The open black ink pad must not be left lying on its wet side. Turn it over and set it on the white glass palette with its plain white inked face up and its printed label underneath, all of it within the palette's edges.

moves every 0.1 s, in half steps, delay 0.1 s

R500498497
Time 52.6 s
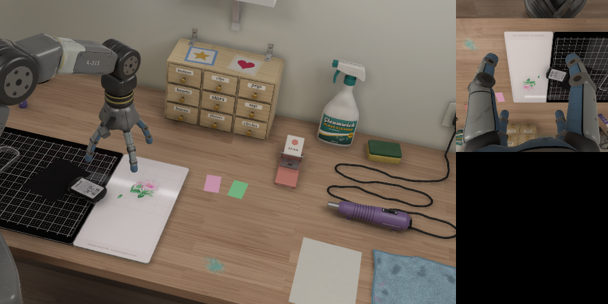C539 R464727521499600499447500584126t500427623i572500623m500572623r428500623e424649470

Ri502500499r498500499
Ri509500496r491500496
Ri512500494r488500494
Ri519500488r481500488
Ri515500490r485500490
Ri511500492r489500492
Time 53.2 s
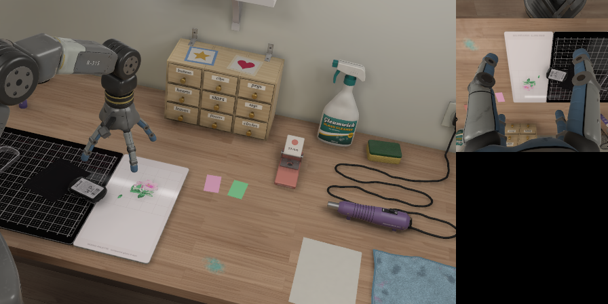C539 R464727521499600499447500585126t500427623i587500615m500572623r413500615e424649470

Ri506500495r494500495
hold
Rt500501500m500499500
R496500499500502500500t500512500m500488500
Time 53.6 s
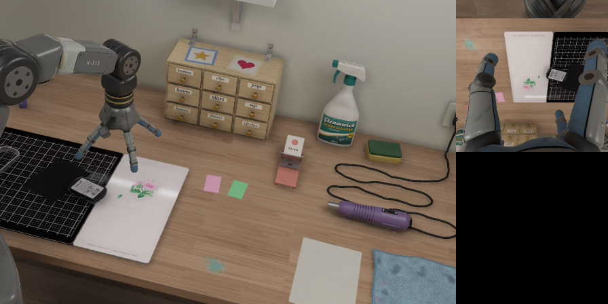C539 R464727521499600499447500585126t500427623i595500609m500572623r405500609e424649470

R493506502500506500500
R487516507500512500500t500511499m500490499
R480526515501518498500t500507499m500490499
R472536521503526500500t500506500m500489500
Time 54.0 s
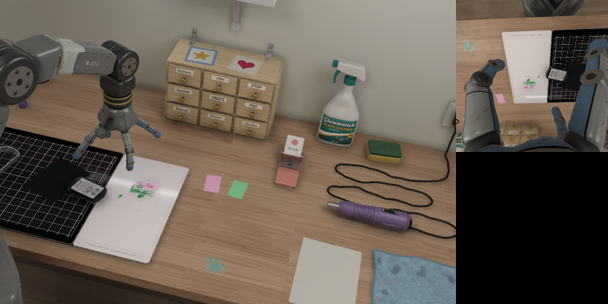C539 R463729522499600499451501587108t500439623i596500609m500560624r404500609e424649471

R464542528502532501500t500505500m500488500
R462546531500534500500t500506500m500495500
R461546532500534500500t500507500m500495500
R461546532502536501500t500508500m500496500
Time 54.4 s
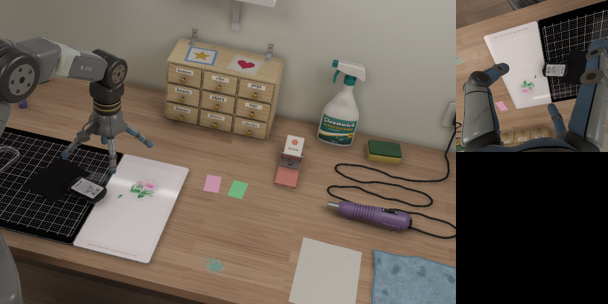C539 R456738528500600499471501596089t500447623i596500609m500549623r404500609e423652476

R461546532503536500500t500499501m500494500
R462546531503534500500t500508500i497500503m500481497r503500503
R462546531502534501500t500501500i501500500m500499500r499500500
R462546531500536500500t500502499
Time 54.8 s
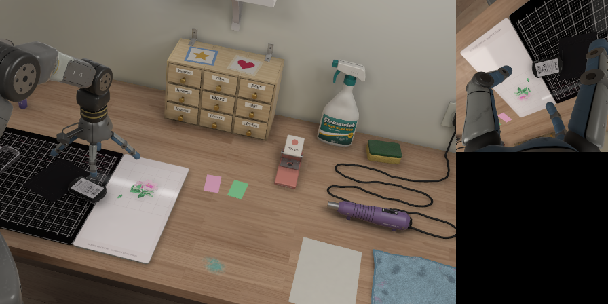C539 R446750536500600500501500600070t500454624i595500609m500537622r405500609e420658485

R463548532500536500500t500500499
R466550529502534501500t500501500
R469554526503534500500m500502500
R472552521501532498500
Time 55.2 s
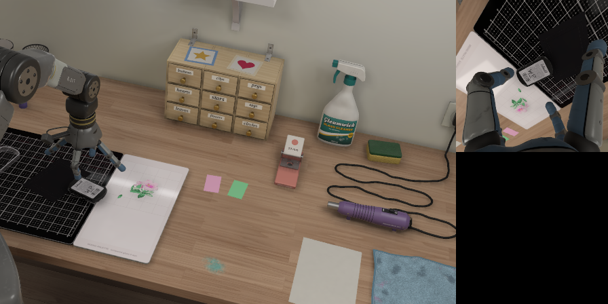C539 R439760543500600500524500597075t500455623i595500610m500544623r405500610e419664490

R480546515500528500500
R487536507502520501500
R492522504502514501500
R496510499
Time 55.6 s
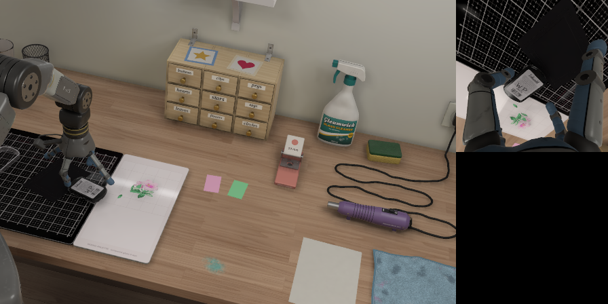C539 R435771547500600500544500590076t500455623i595500610m500544623r405500610e418672496

hold
R500498497501500498500
hold
R498496499500500500500t500501500m500499500
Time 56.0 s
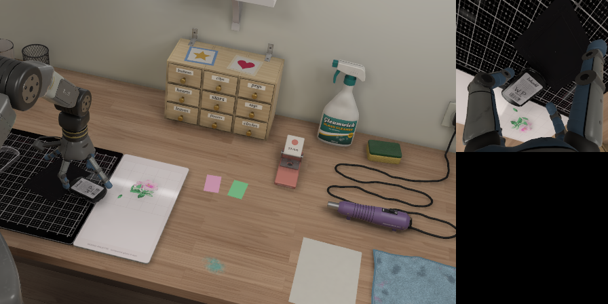C539 R434772547500600500546500589076t500455623i595500610m500544623r405500610e418672496

R500502500t500503500i501500499m500496500r499500499
R501508498t500512498i499500500m500483497r501500500
R500516497t500505499i501500499m500493499r499500499
R500524497t500515497i499500500m500480495r501500500
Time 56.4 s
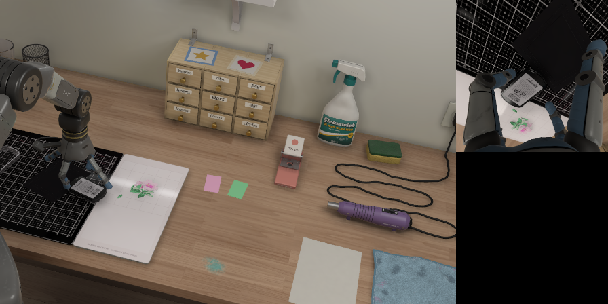C539 R434774547500600500546500589067t500459623i594500610m500539623r406500610e418673496

R498526499t500497501i502500498m500505501r498500498
R500522500i503500497r497500497
R500516497i506500495r494500495
R498514496m500507501
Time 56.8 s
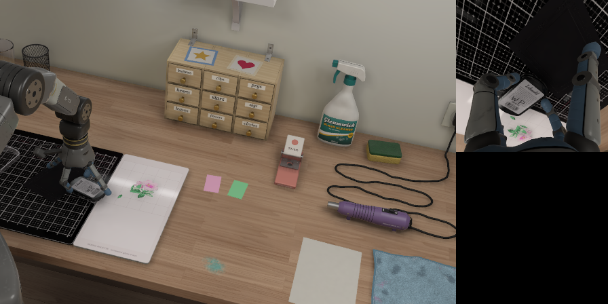C539 R434779547500600500546500589057t500463623i591500613m500534622r409500613e418677498

R500506497i503500497m500504501r497500497
Ri502500498r499500499
hold
R500498497i501500499m500499500r499500499
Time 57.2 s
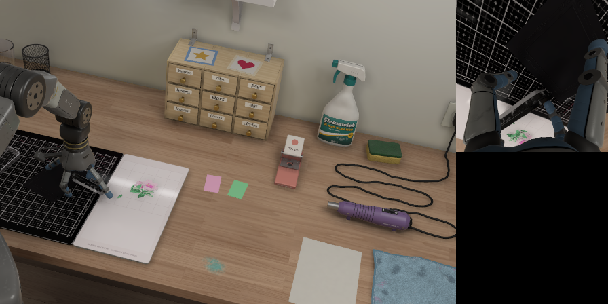C539 R434781547500600500546500589067t500461623i596500609m500541623r404500609e419678499

hold
hold
hold
R498496496
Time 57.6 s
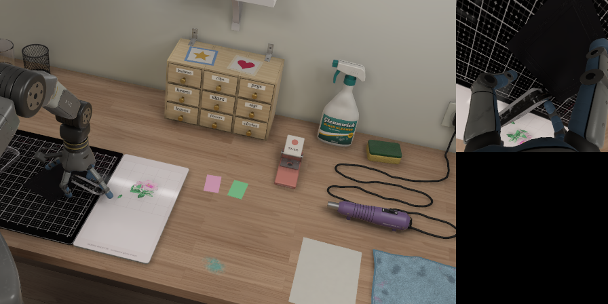C539 R435781547500600500546500589066t500460623i596500608m500540623r404500608e419678499

hold
hold
hold
R498494496
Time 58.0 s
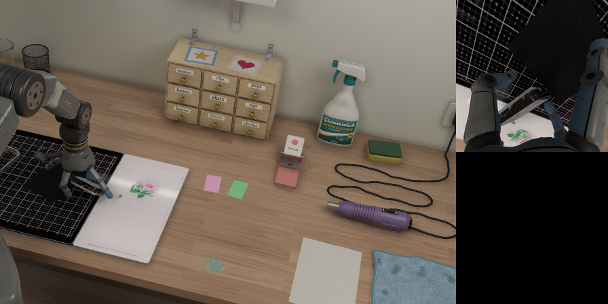C539 R434781547500600500546500589066t500460623i596500608m500540623r404500608e418678499

R498490493
R496490492
R496490492
R496492492
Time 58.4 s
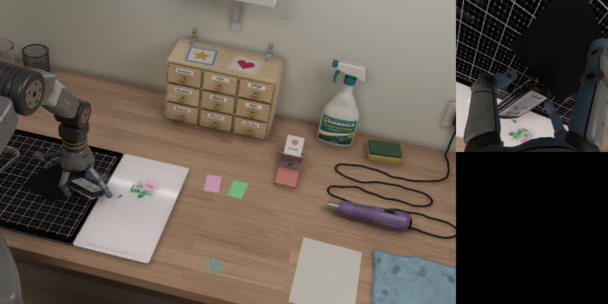C539 R434780546500600500546500589066t500460623i596500608m500540623r404500608e418676498

R496494492
R496492492
R496490492
R498486496
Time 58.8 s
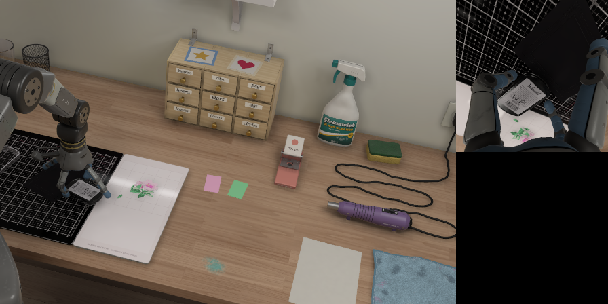C539 R433779545500600500546500589066t500460623i596500608m500540623r404500608e418674497

R500482500
R502478501
R503478503
R503486503
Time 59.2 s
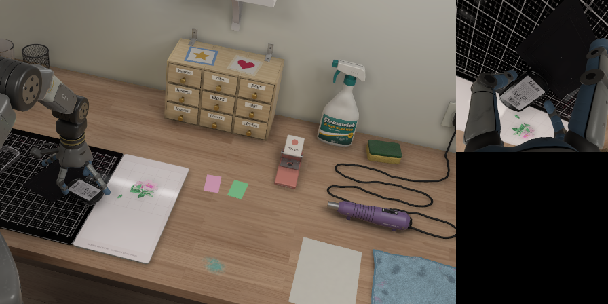C539 R433776545500600500546500589066t500460623i596500608m500540623r404500608e418672496

R500494500
hold
hold
R497504497500504500500t500496500m500504500
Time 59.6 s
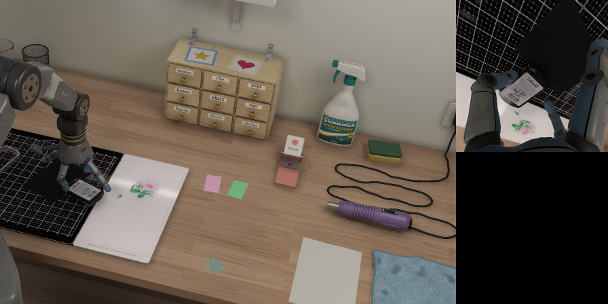C539 R434774545500600500546500589066t500460623i596500608m500540623r404500608e417672496

R494512498500506500500
R495520496500506500500t500497500m500503500
R497524497
R500522497
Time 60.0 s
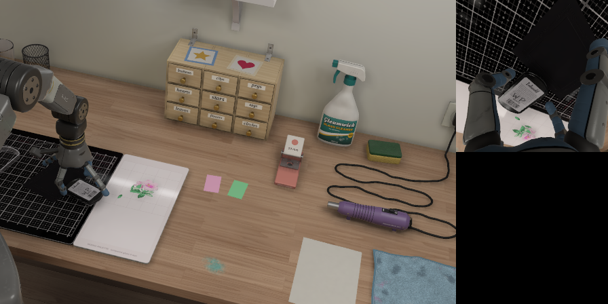C539 R433779545500600500549500587072t500457623i596500608m500543623r404500608e418675497

R500516497
R501506498
hold
hold
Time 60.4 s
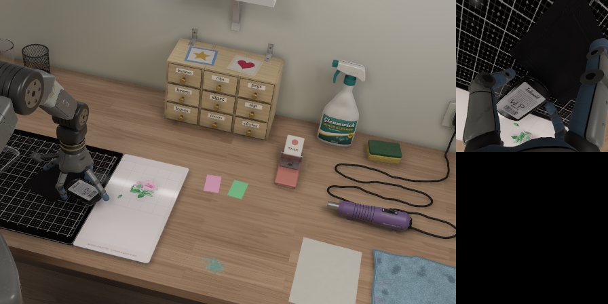C539 R433781545500600500550500587073t500457623i596500608m500543623r404500608e418676498

hold
Rt500505500m500495500
hold
Rt500505500m500495500
Rt500505500m500495500
Rt500505500m500495500
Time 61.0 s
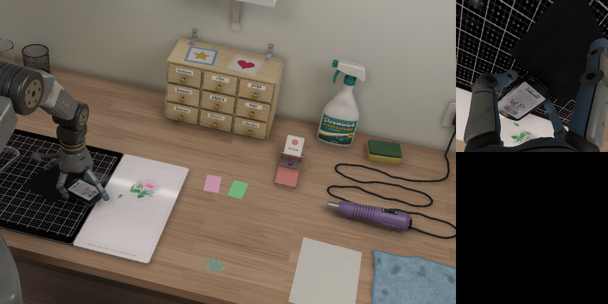C539 R433781545500600500549500587063t500462623i596500608m500538623r404500608e418676498

Rt500505500m500495500
Rt500501500m500499500
Ri499500501m500498499r501500501
Ri498500502r502500502
Rt500502499i497500503m500497499r503500503
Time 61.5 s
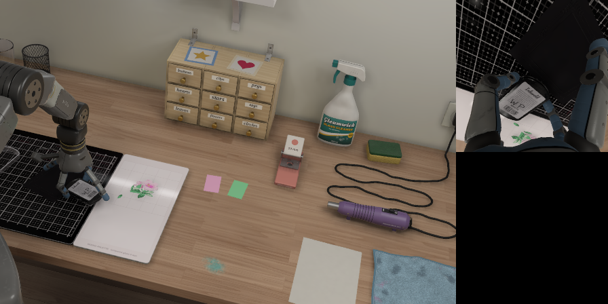C539 R433781545500600500549500587058t500465623i596500609m500536623r404500609e418676498

hold
Rr501500501
Rt500502500i499500500
R498494499
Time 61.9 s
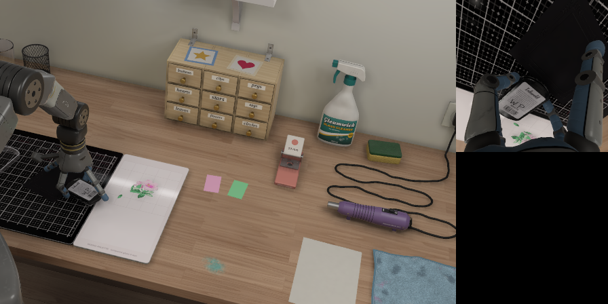C539 R433781545500600500549500587057t500465623i594500611m500536623r406500611e418676498

R498490499500500497500i501500499
R500482497496500492500
R500476497493500487500
R501470496490500481500
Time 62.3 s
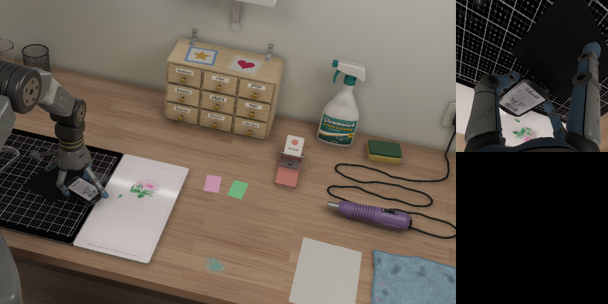C539 R433779545504600498549500587057t500465623i592500613m500536623r406500611e417675498

R502466494486500476500
R506466492485500475500
R512468492483500473500
R513470490484500472500
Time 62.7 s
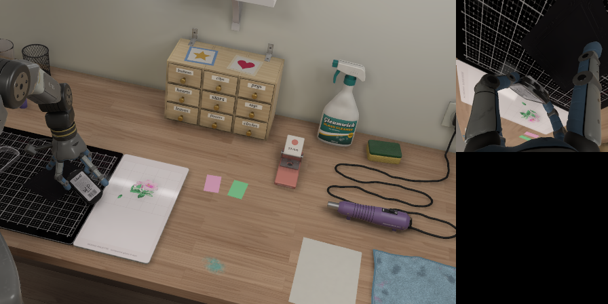C539 R435771544524596486549500587057t500465623i592500612m500536623r406500611e411674499

R516474487486500473500
R516480487486500476500
R514486489486500479500
R512490492490500484500
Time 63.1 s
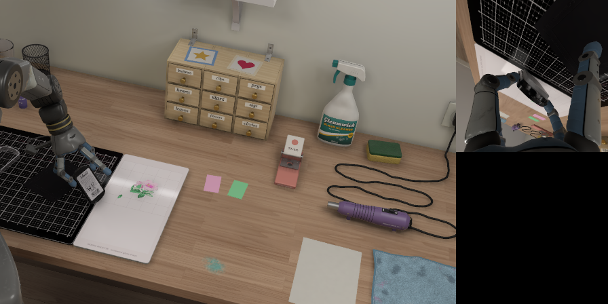C539 R439767542540589478549500587057t500465623i592500612m500536623r406500611e408675500

R509494492493500489500
R505496494498500493500
hold
hold
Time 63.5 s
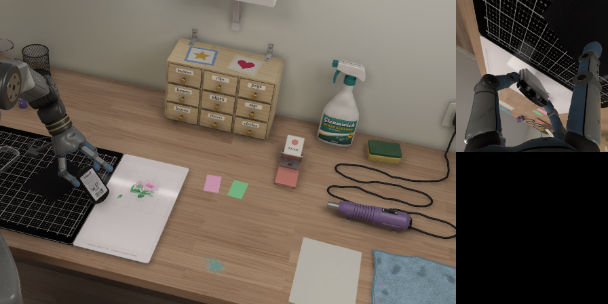C539 R441767541546585474549500587057t500465623i592500612m500536623r406500611e407677501

R500496497502500504500t500504499m500495499
R501494496504500508500t500506499i500500499m500493499r502500501
R504490495509500515500i499500501m500492499r503500502
R505488494512500520500i498500501r503500503
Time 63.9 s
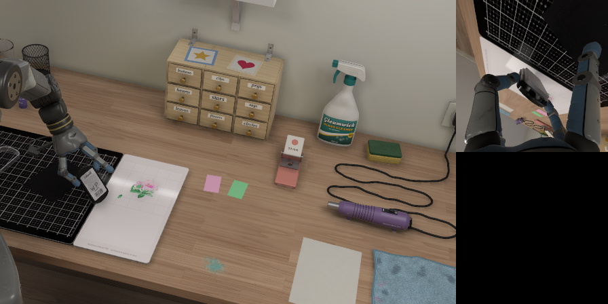C539 R441766541542587476549500587056t500466623i591500613m500535623r408500612e408676500

R508488491515500525500i499500501r505500504
R509488489519500531500r505500504
R512486489520500532500i497500502
R514488489519500531500i499500501r502500501
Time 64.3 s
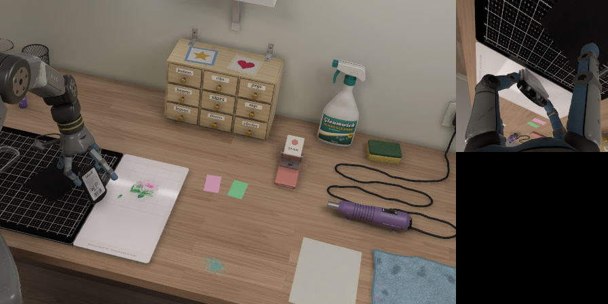C539 R442764539521597489549500587056t500466623i589500615m500535623r413500616e415667493

R514490486519500531500
R514490486520500532500i499500500
R515492484519500534500i499500500r502500501
R517494483517500532500r503500502
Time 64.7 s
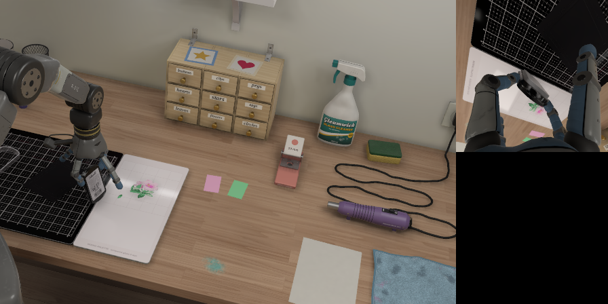C539 R445763538499600501550499587056t500466623i587500616m500535623r414500616e421663489

R518496481519500531500i497500502
R519498480519500531500
R521500478519498534500
R521500478519498534500
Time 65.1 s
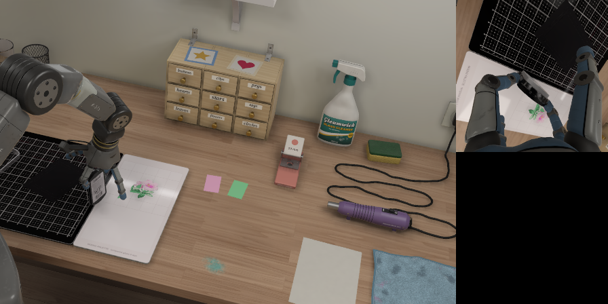C539 R449763534472595516550500587056t500466623i585500617m500535623r417500618e433665483

R522502476519500531500
R523504475519500531500
R527506473519500531500
R531510471519500531500
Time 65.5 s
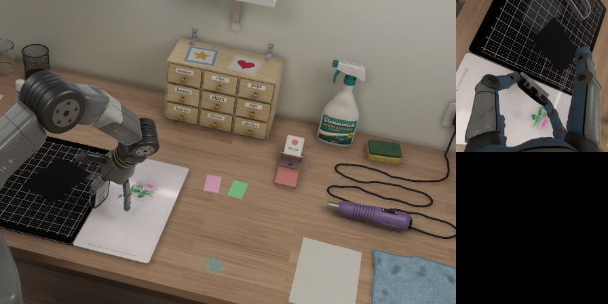C539 R453763530453584527550500587056t500466623i584500618m500535623r417500618e441669480

R535514469517500530500
R538516469514500521500
R540514470502500501500
R540512473490500484500
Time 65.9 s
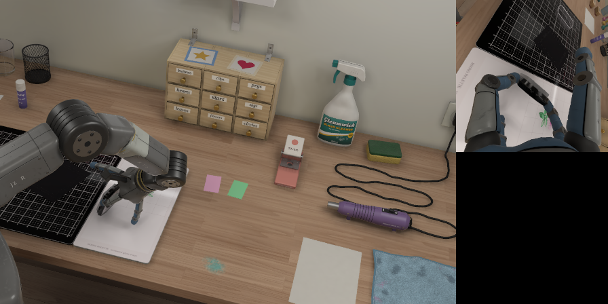C539 R461767524439571535550500587056t500466623i584500618m500535623r417500618e452681475

R533514478485500475500
R528518482481500469500
R523520485481500466500
R517520488481500466500
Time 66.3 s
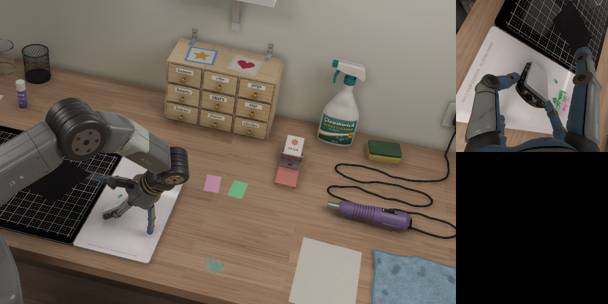C539 R468771520455585526550500587056t500466623i584500618m500535623r417500618e451679474

R513522490481500466500
R509524492481500466500
R506526492481500469500
R504524495481500469500
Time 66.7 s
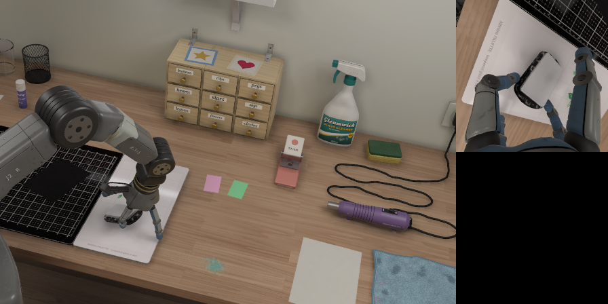C539 R472777518477597513550500587056t500466623i584500618m500535623r417500618e447675477

R503522497484500472500
R500518497486500476500
R498512499491500482500
R498506499495500491500
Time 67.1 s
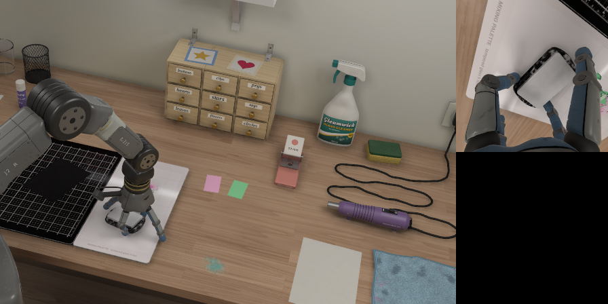C539 R473782517498600502550500587056t500466623i584500618m500535623r417500618e442675483

R498502499497500495500
hold
hold
hold
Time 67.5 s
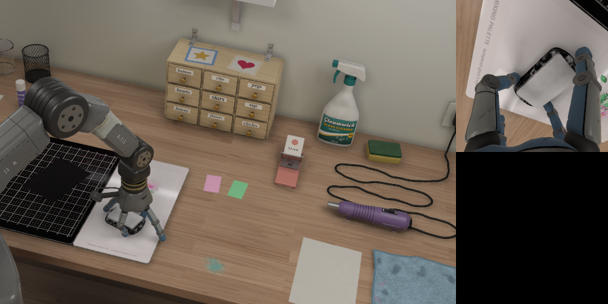C539 R473783517500600500550500587056t500466623i584500618m500535623r417500618e441675484

R500496497t500503499m500496499
Rt500501500m500499500
R500494497t500498500m500502500
R500492497t500496500m500504500
R500488497t500489500i503500498m500510500r496500498
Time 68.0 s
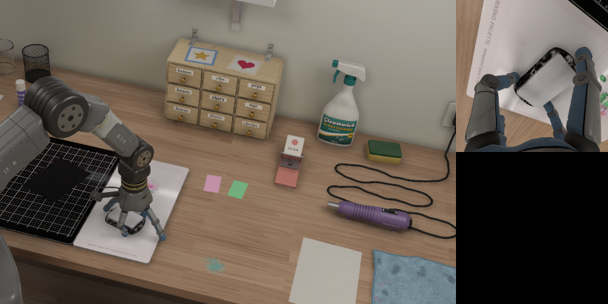C539 R473782517500600500550500587059t500464623i584500618m500537623r417500618e441675483

R500478497t500481500i508500495m500518500r492500494
R498460496t500485500i510500493m500515500r491500494
R497444495i508500494r493500494
R492430491i505500495r494500495
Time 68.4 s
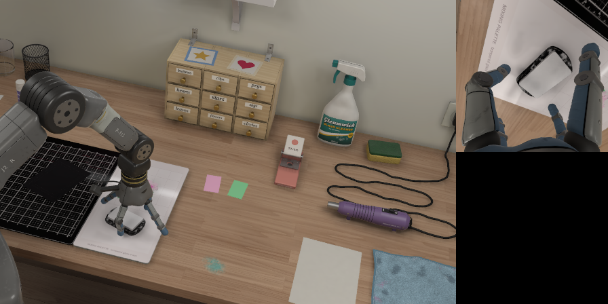C539 R473776517500600500550500587092t500447624i592500612m500552624r411500614e440671482

R487420487i503500497r494500495
R484426485i502500498
R484440482i503500497r497500497
R485460483r498500498
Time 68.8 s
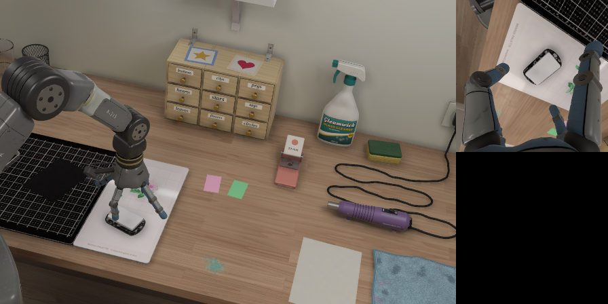C539 R470761515500600500550499587095t500446623i593500611m500554623r405500610e435660477

R490476487
R495488493
hold
hold
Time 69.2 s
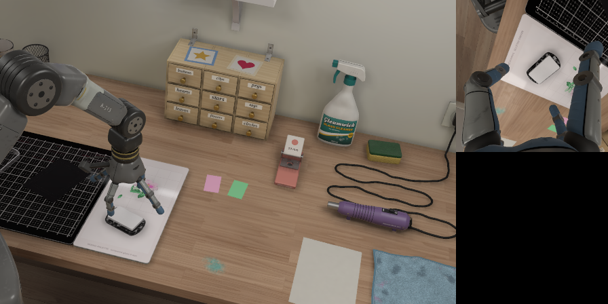C539 R469756513500600500550500587095t500446623i593500611m500554623r404500609e432656474

hold
hold
hold
hold
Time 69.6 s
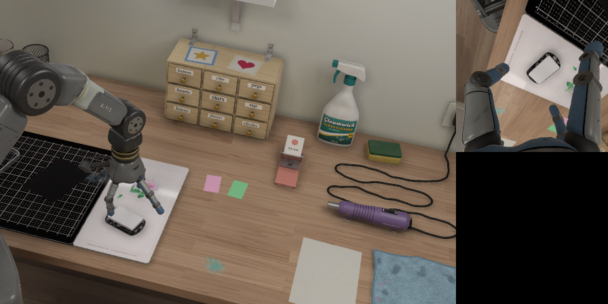C539 R469756513500600500550500587095t500446623i593500611m500554623r404500609e432656474

hold
hold
hold
hold
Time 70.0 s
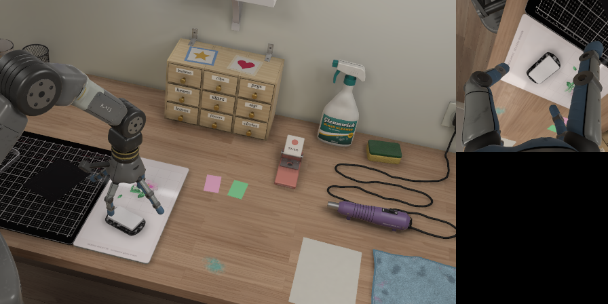C539 R469756513500600500550500587095t500446623i593500611m500554623r404500609e432656474

done
